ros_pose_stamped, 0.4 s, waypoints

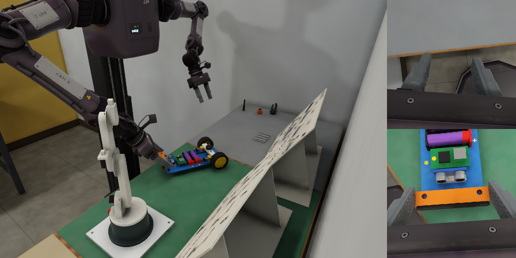R 363 -194 59, 39 52 -76, 80 -59 0, 95. L 302 238 145, 46 -7 -89, -25 -97 -6, 53. Base. Camera 838 -758 546, -46 76 -45, 85 52 0
right_pose: {position: {x: 0.3633, y: -0.1937, z: 0.0590}, orientation: {x: -0.838, y: -0.422, z: -0.309, w: 0.156}}
right_gripper: {position: 0.0952}
left_pose: {position: {x: 0.3019, y: 0.2375, z: 0.1453}, orientation: {x: 0.962, y: -0.130, z: 0.240, w: 0.003}}
left_gripper: {position: 0.0528}
base: {forward: 0.0000, left: 0.0000, turn_left: 0.000}

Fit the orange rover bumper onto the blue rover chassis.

right_pose: {position: {x: 0.3677, y: -0.1876, z: 0.0542}, orientation: {x: -0.839, y: -0.419, z: -0.310, w: 0.155}}
right_gripper: {position: 0.0860}
left_pose: {position: {x: 0.3018, y: 0.2373, z: 0.1454}, orientation: {x: 0.962, y: -0.130, z: 0.240, w: 0.003}}
base: {forward: -0.0002, left: -0.0001, turn_left: 0.000}
